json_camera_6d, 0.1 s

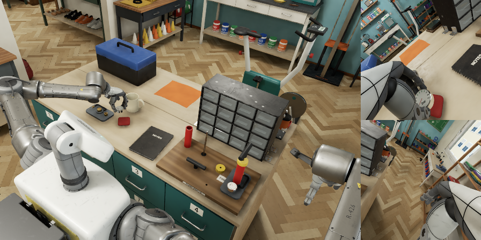R 416 213 821, -6 77 64, 81 -34 49, 104, tips 9 -10 133, 25 112 135, 7 113 135, -11 113 131. L -326 -64 1444, -6 77 64, -67 44 -60, 34, tips 15 -26 134, 27 -76 136, 6 -77 135, -11 -46 60. Base. Camera 1026, 6 -77 -64
{"right": {"position": [0.416, 0.213, 0.821], "rotation": [-0.587, -0.546, 0.598, 0.807, -0.336, 0.485], "gripper": 0.104, "thumb": [0.009, -0.010, 0.133], "index": [0.025, 0.112, 0.135], "middle": [0.007, 0.113, 0.135], "ring": [-0.011, 0.113, 0.131]}, "left": {"position": [-0.326, -0.064, 1.444], "rotation": [0.740, 0.461, -0.490, -0.670, 0.443, -0.596], "gripper": 0.034, "thumb": [0.015, -0.026, 0.134], "index": [0.027, -0.076, 0.136], "middle": [0.006, -0.077, 0.135], "ring": [-0.011, -0.046, 0.060]}, "base": [0.000, 0.000, 0.000]}

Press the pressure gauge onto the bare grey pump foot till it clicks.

{"right": {"position": [0.416, 0.213, 0.821], "rotation": [-0.587, -0.546, 0.598, 0.807, -0.335, 0.486], "gripper": 0.104, "thumb": [0.009, -0.010, 0.133], "index": [0.025, 0.112, 0.135], "middle": [0.007, 0.113, 0.135], "ring": [-0.011, 0.113, 0.131]}, "left": {"position": [-0.367, -0.077, 1.478], "rotation": [0.742, 0.462, -0.486, -0.668, 0.446, -0.596], "gripper": 0.020, "thumb": [0.019, -0.073, 0.112], "index": [0.022, -0.049, 0.126], "middle": [0.006, -0.053, 0.126], "ring": [-0.011, -0.046, 0.061]}, "base": [0.000, 0.000, 0.000]}
